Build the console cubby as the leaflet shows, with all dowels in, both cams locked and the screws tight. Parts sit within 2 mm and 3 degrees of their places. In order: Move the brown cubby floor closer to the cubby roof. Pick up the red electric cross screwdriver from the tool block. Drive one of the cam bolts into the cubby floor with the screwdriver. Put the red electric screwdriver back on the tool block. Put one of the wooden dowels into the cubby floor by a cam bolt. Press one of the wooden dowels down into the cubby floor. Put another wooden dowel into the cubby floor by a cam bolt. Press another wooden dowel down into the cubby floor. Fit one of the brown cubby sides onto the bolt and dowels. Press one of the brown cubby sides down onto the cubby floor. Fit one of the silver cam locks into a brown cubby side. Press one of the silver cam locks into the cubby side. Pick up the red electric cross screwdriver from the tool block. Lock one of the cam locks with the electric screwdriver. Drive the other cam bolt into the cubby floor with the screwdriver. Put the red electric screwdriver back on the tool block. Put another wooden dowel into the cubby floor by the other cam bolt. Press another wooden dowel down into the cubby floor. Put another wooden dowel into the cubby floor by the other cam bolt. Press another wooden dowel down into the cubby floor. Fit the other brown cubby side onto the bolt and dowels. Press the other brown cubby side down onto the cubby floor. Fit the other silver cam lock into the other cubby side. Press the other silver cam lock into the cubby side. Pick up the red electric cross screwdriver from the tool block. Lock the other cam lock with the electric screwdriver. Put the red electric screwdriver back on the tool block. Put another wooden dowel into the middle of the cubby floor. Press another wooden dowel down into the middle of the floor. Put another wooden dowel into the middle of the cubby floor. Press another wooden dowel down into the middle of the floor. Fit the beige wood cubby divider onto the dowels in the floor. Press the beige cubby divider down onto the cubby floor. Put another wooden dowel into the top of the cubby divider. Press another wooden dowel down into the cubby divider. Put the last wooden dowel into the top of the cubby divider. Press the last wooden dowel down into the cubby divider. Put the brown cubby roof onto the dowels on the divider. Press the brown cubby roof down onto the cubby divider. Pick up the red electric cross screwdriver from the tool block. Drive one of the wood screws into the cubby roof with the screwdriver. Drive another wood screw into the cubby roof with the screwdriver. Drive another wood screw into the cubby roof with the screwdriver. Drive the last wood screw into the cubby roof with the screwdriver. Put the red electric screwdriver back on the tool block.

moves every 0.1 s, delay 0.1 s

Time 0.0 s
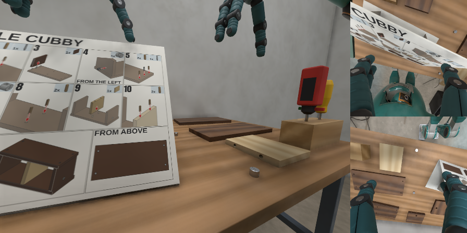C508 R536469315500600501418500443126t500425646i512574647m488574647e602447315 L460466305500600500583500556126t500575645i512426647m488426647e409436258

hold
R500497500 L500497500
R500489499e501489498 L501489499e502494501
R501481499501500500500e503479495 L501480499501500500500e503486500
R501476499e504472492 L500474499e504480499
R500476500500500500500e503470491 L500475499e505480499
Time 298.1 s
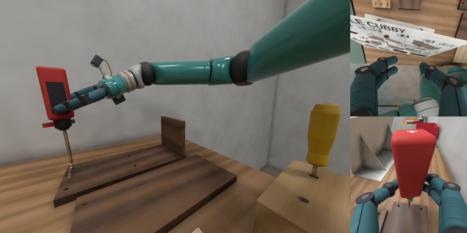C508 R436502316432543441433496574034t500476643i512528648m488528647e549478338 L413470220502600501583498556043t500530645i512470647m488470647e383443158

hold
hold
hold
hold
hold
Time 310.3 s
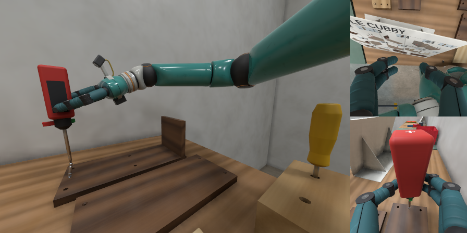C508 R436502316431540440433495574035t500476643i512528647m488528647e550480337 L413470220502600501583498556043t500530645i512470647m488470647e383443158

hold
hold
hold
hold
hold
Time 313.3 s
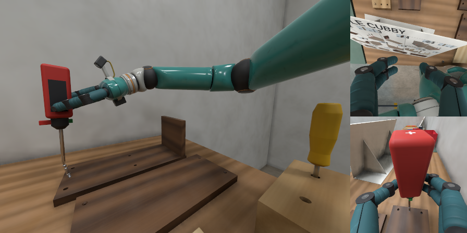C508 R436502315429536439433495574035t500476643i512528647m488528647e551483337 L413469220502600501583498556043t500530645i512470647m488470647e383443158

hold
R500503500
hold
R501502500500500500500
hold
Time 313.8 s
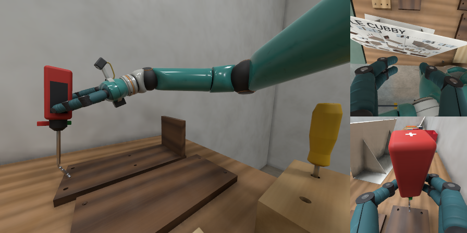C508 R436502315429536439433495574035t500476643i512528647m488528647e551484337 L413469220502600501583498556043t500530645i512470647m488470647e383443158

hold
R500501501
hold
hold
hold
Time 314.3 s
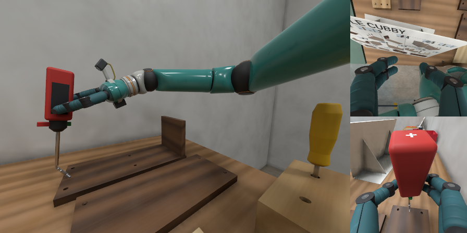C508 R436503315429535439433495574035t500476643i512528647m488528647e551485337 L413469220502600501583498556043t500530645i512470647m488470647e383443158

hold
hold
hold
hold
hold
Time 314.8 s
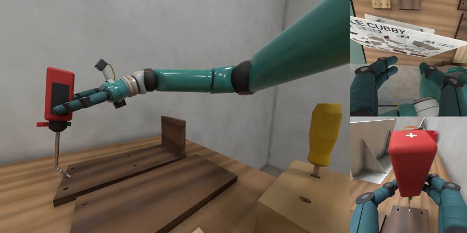C508 R436503315429535439433495574035t500476643i512528647m488528647e551485337 L413469220502600501583498556043t500530645i512470647m488470647e383443158

R501499501
R502499502
R502499503
R502499503
R503498502
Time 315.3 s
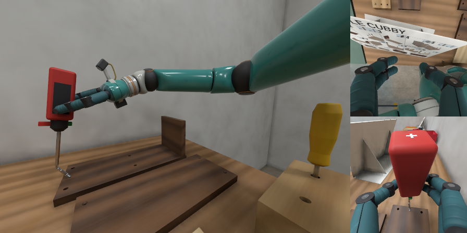C508 R437503316429535439433495574035t500476643i512528647m488528647e551484337 L413469220502600501583498556043t500530645i512470647m488470647e383443158

R503498502
R503499502
R502500503
R502500503
R502499503
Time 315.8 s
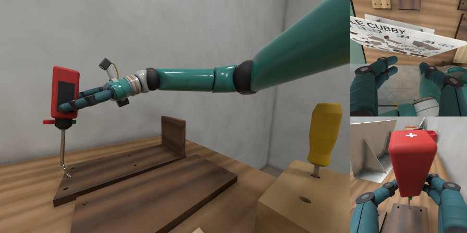C508 R438502317429535439433495574035t500476643i512528647m488528647e552484337 L413469220502600501583498556043t500530645i512470647m488470647e383443158

R502499503
R502500502
R502500502
R502500501
hold
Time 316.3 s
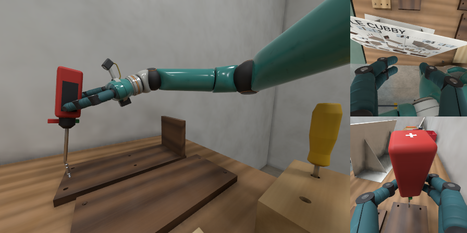C508 R439502318429535439433495574035t500476643i512528647m488528647e553484337 L413469220502600501583498556043t500530645i512470647m488470647e383443158

hold
hold
hold
R500498500
R500497500
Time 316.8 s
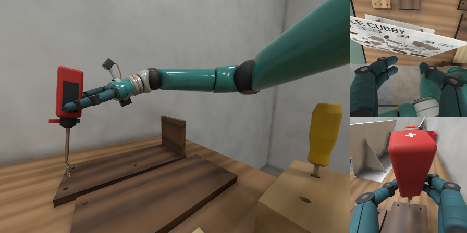C508 R439502318429535439433495574035t500476643i512528647m488528647e553484337 L413469220502600501583498556043t500530645i512470647m488470647e383443158

R498497498502500498500
R496497497504500496500
R495497496504500496500
R495497495504500496500
R496498495504500496500t500535483i500468488m500468488
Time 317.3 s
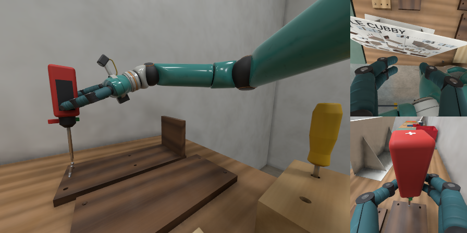C508 R438501317431541441433495574035t500476643i512528647m488528647e551481337 L413469220502600501583498556043t500530645i512470647m488470647e383443158

R496498496504500496500
hold
hold
hold
hold
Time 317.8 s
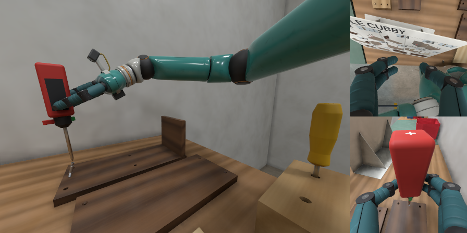C508 R436501316433548443433495574035t500476643i512528647m488528647e549477337 L413469220502600501583498556043t500530645i512470647m488470647e383443158

R500499500 L504498505501499501500t500506500i500494500m500494500
L509496513503497501500
L516495526506495502500m500496500
L523495537508493504500
L530496544510492505500
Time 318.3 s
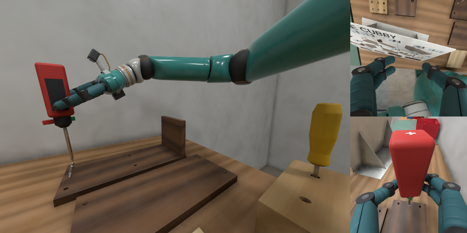C508 R436501316433548443433495574035t500476643i512528647m488528647e549477338 L418468229499600507580496560053t500536645i512465647m488465647e381441165

L533498549511491506500e499479559
L534500550511490506500e506477563
L534502550511490506500e512478564
L534505551511490507500e519479565
L533506551510490507500e527480563
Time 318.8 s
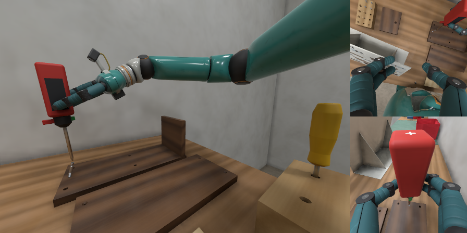C508 R436501316433548443433495574035t500476643i512528647m488528647e549477337 L436468256485596524569493572054t500536645i512465647m488465647e382430199

L534507550510491507500e534482560
L534509549510491508500
L534515547510490509500
L533523545510490509500
L525533542509490509500
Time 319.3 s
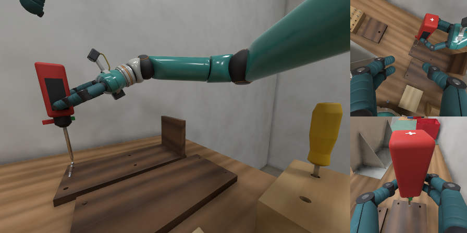C508 R436501316433548443433495574035t500476643i512528647m488528647e549477337 L455474283465587536556489582054t500536645i512465647m488465647e402421232

L515542538509490509500e540512541
L503550532509491510500e533518535
L493554527508491510500e527525531
L485556523507490510500
L481555519507490510500e522528524
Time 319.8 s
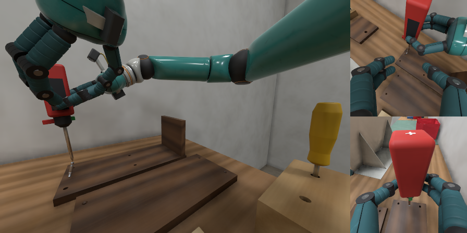C508 R436500316433548443433495574035t500476643i512528647m488528647e549477338 L459499301444573539543485589054t500536645i512465647m488465647e423428255

L476554515506492509500e522524519
L474552512504494508500e513528516
L476546509502496505500e503529512
L480537506
L487526504
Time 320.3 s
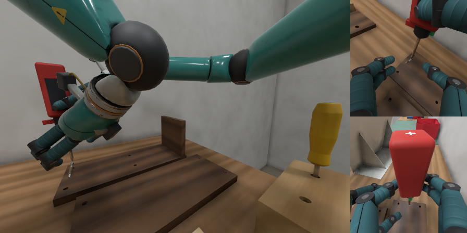C508 R436501316433548443433495574035t500476643i512528647m488528647e549477337 L447526308430561537534483593054t500536645i512465647m488465647e432444265

L493517503
L497510501
hold
hold
hold
hold
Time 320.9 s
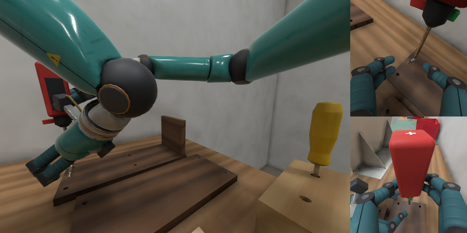C508 R436500316433548443433495574035t500476643i512528647m488528647e549477338 L444533309430561537534483592054t500536645i512465647m488465647e430449266

hold
L500499500
R500499500
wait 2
L498504501
L495509501
L493514500
L492516500
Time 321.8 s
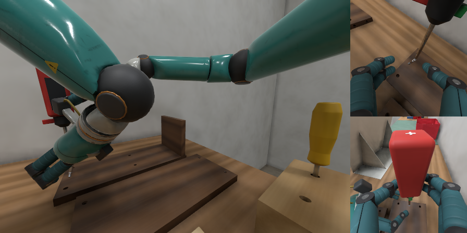C508 R436500316433548443433495574035t500476643i512528647m488528647e549477338 L442535309430561537534483593054t500536645i512465647m488465647e430451266

L494514499
L495510498
L496507498
L497505498
L498503498
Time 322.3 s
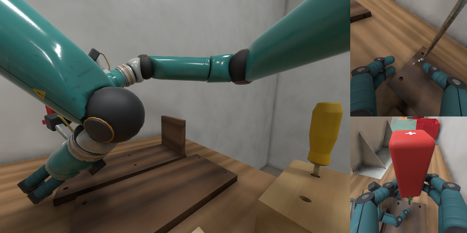C508 R436500316433548443433495574035t500476643i512528647m488528647e549477338 L439541309430561537534483592054t500536645i512465647m488465647e428455267

hold
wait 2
R500500500
R500501499 L499500500
R500502499 L498501500
R500502499 L498501499
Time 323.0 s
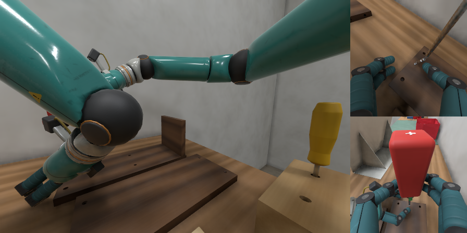C508 R436501316433548443433495574035t500476643i512528647m488528647e549477338 L439542308430561537534483592054t500536645i512465647m488465647e428455267

R500501500
L499500499
R500500499
L499500499
R499500498 L498500499
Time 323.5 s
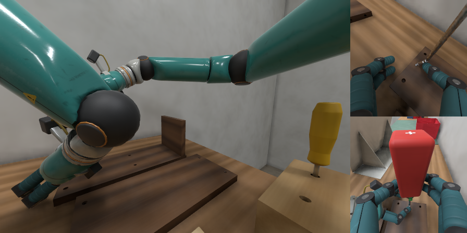C508 R436501315433548443433495574035t500476643i512528647m488528647e548477337 L438542308430561537534483592054t500536645i512465647m488465647e427455266

L498500499
R499500498 L499500499
R499500498 L499500499
R499500498 L499500498
hold
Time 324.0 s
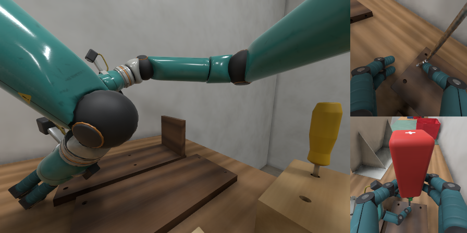C508 R435501315433548443433495574035t500476643i512528647m488528647e548477338 L437542307430561537534483592055t500537645i512465647m488465647e426455266

R500500499 L499500499t500499501
hold
Rt500535482i500469489m500468487
hold
hold
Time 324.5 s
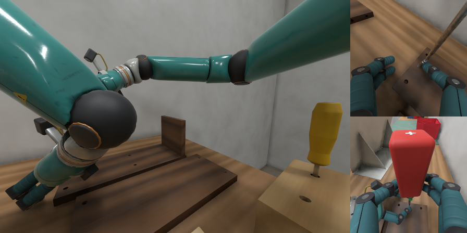C508 R435501314433548443433495574035t500476643i512528647m488528647e548477338 L437542307430561537534483592054t500537646i512465647m488465647e426455266

R499499500 Lt500499499
L499499500
R498500499
L499500499
R499500499
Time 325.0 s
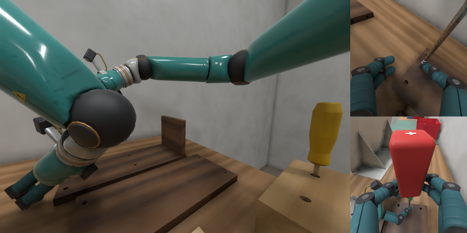C508 R435501314433547443433495574035t500476643i512528647m488528647e548477338 L437542307430561537534483592054t500536645i512465647m488465647e426455266

hold
hold
hold
hold
R501499501
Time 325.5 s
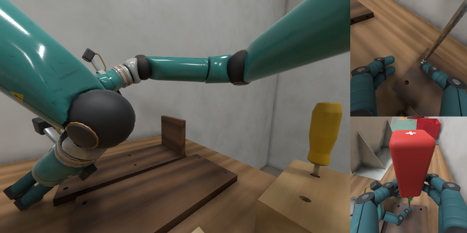C508 R434501314433547443433495574035t500476643i512528647m488528647e547477337 L437542307430561537534483592054t500536645i512465647m488465647e426455266

R501500502
R501500502 L501500501
hold
hold
hold
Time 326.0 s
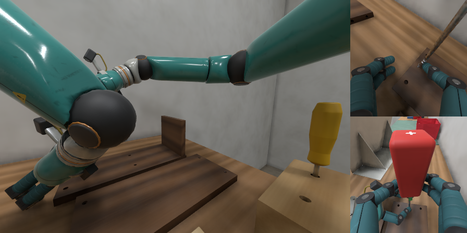C508 R435501314433547443433495574035t500476643i512528647m488528647e548478338 L437542307430561537534483592054t500536645i512465647m488465647e426455266

hold
R500501500
R500502500
R500503500 Lt500499501
R500504500
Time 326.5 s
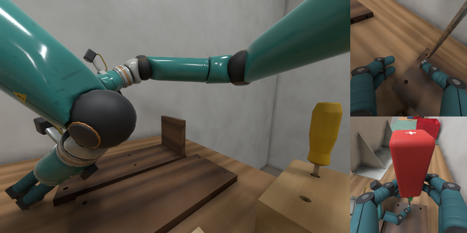C508 R435501314433547443433495574035t500476643i512528648m488528647e548478338 L437542307430561537534483592054t500536645i512465647m488465647e426455266

R500505500
hold
R500506500 Lt500498499
hold
R501506500
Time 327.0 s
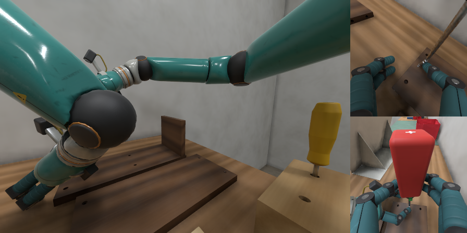C508 R435502314433547443433495574035t500476643i512528648m488528647e547478338 L437542307430561537534483592055t500537646i512465647m488465647e426455266

hold
hold
hold
hold
hold
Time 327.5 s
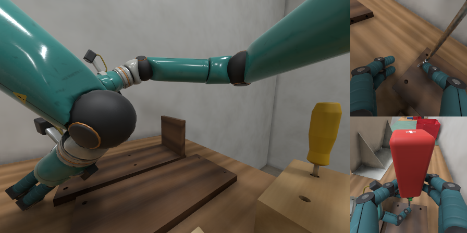C508 R435502314433547443433495574035t500476643i512528648m488528647e547478338 L437542307430561537534483592055t500537646i512465647m488465647e426455266

hold
Lt500497500
hold
hold
Lt500497499
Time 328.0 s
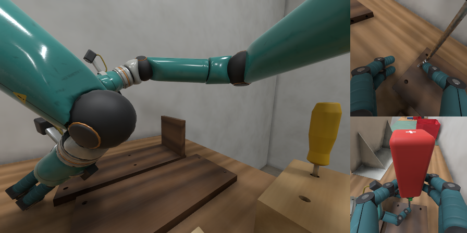C508 R435502314433547443433495574035t500476643i512528648m488528647e547478338 L437542307430561537534483592054t500537646i512465647m488465647e426455266

hold
hold
hold
hold
hold
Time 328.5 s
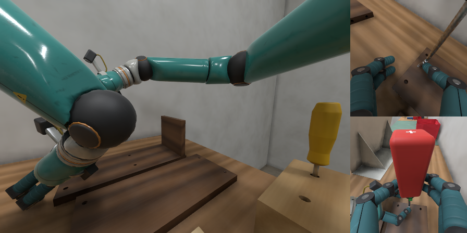C508 R435502314433547443433495574035t500476643i512528648m488528647e547478338 L437542307430561537534483592054t500536645i512465647m488465647e426455266

hold
Lt500497500
hold
hold
hold
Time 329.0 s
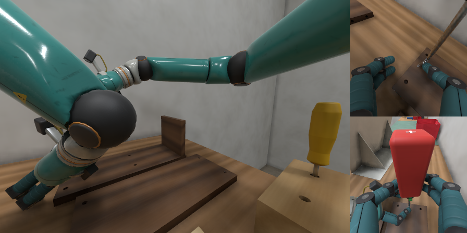C508 R435502314433547443433495574035t500476643i512528648m488528647e547478338 L437542307430561537534483592054t500536645i512465647m488465647e426455266

hold
hold
hold
hold
hold
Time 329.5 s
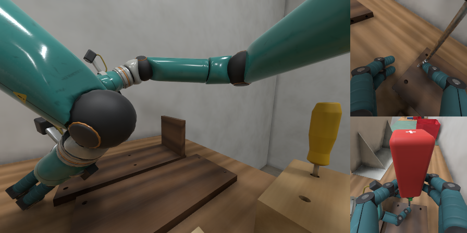C508 R435502314433547443433495574035t500476643i512528648m488528647e547478338 L437542307430561537534483592054t500536645i512465647m488465647e426455266

hold
hold
hold
hold
hold
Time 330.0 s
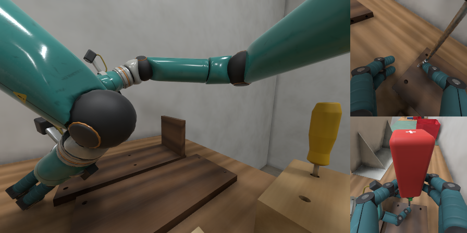C508 R435502314433547443433495574035t500476643i512528648m488528647e547478338 L437542307430561537534483592054t500536645i512465647m488465647e426455266

hold
hold
hold
Lt500497500
hold
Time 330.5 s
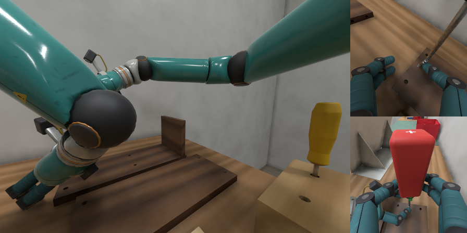C508 R435502314433547443433495574035t500476643i512528648m488528647e547478338 L437542307430561537534483592054t500536645i512465647m488465647e426455266

hold
hold
hold
hold
hold
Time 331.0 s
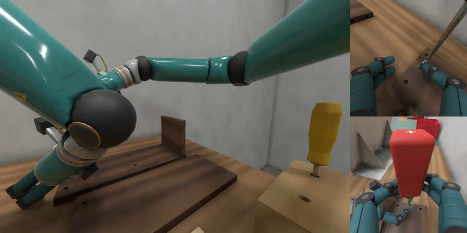C508 R435502314433547443433495574035t500476643i512528648m488528647e547478338 L437542307430561537534483592054t500536646i512465647m488465647e426455266

Lt500498500
hold
hold
L499500500
hold
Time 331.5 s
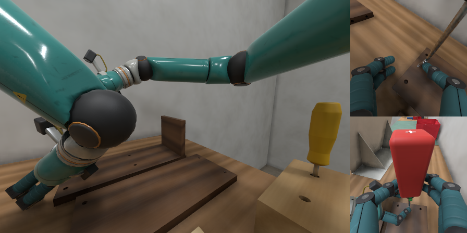C508 R435502314433547443433495574035t500476643i512528648m488528647e547478338 L437542307430561537534483592054t500536646i512465647m488465647e426455266

hold
hold
hold
hold
hold
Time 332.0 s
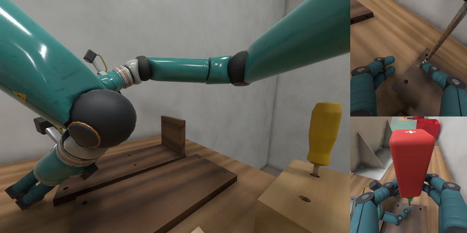C508 R435502314433547443433495574035t500476643i512528648m488528647e548478338 L437542307430561537534483592054t500537646i512465647m488465647e426455266

Lt500497499
hold
hold
hold
hold
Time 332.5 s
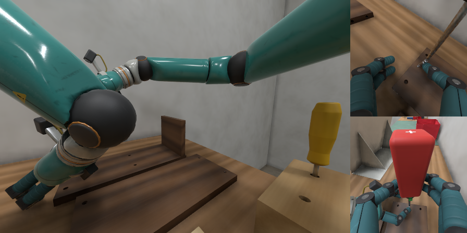C508 R435502314433547443433495574035t500476643i512528648m488528647e548478338 L437542307430561537534483592054t500536645i512465647m488465647e426455266

hold
Lt500497500
hold
hold
hold
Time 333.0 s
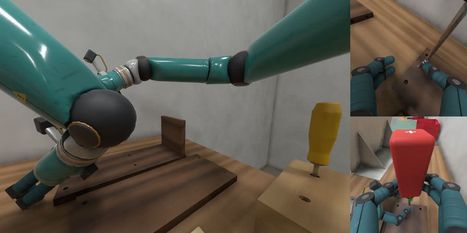C508 R435502314433547443433495574035t500476643i512528648m488528647e548478338 L437542307430561537534483592054t500536645i512465647m488465647e426455266

hold
hold
hold
hold
hold
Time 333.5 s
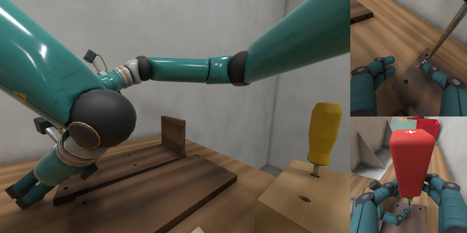C508 R435502314433547443433495574035t500476643i512528648m488528647e548478338 L437542307430561537534483592054t500536645i512465647m488465647e426455266

hold
hold
hold
hold
hold
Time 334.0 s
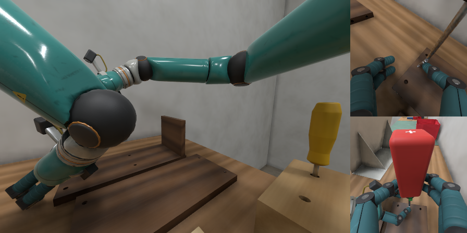C508 R435502314433547443433495574035t500476643i512528648m488528647e548478338 L437542307430561537534483592054t500536645i512465647m488465647e426455266

Lt500498500
hold
hold
hold
hold
